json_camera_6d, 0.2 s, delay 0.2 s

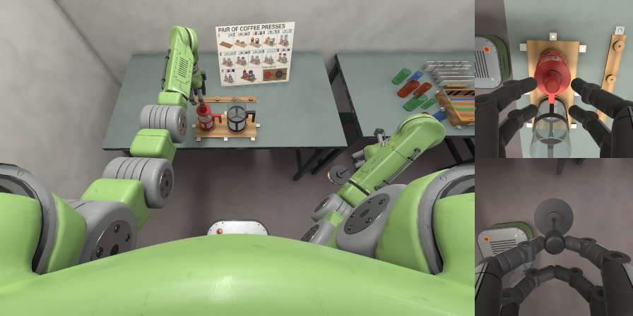R 471 32 708, 0 40 92, 100 8 -3, 17, tips 19 -15 145, 18 18 146, -18 4 141, -18 -5 140. L -169 -269 821, 1 41 91, -1 -91 41, 38, tips 19 27 147, 18 -27 146, -18 -27 146, -18 27 147. Base. Head 0 66. Camera 867, 0 -40 -91
{"right": {"position": [0.471, 0.032, 0.708], "rotation": [0.084, -0.913, 0.399, 0.996, 0.076, -0.034], "gripper": 0.017, "thumb": [0.019, -0.015, 0.145], "index": [0.018, 0.018, 0.146], "middle": [-0.018, 0.004, 0.141], "ring": [-0.018, -0.005, 0.140]}, "left": {"position": [-0.169, -0.269, 0.821], "rotation": [-1.000, 0.011, 0.009, -0.007, -0.914, 0.407], "gripper": 0.038, "thumb": [0.019, 0.027, 0.147], "index": [0.018, -0.027, 0.146], "middle": [-0.018, -0.027, 0.146], "ring": [-0.018, 0.027, 0.147]}, "base": [0.000, 0.000, 0.000], "head": [0.000, 1.152]}

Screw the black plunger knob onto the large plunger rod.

{"right": {"position": [0.471, 0.032, 0.707], "rotation": [0.084, -0.913, 0.399, 0.996, 0.076, -0.035], "gripper": 0.002, "thumb": [0.018, 0.022, 0.121], "index": [0.017, -0.035, 0.102], "middle": [-0.018, -0.034, 0.109], "ring": [-0.018, 0.033, 0.110]}, "left": {"position": [-0.176, -0.270, 0.817], "rotation": [-1.000, 0.011, 0.009, -0.006, -0.912, 0.410], "gripper": 0.038, "thumb": [0.019, 0.027, 0.147], "index": [0.018, -0.027, 0.146], "middle": [-0.018, -0.027, 0.146], "ring": [-0.018, 0.027, 0.147]}, "base": [0.000, 0.000, 0.000], "head": [0.001, 1.150]}
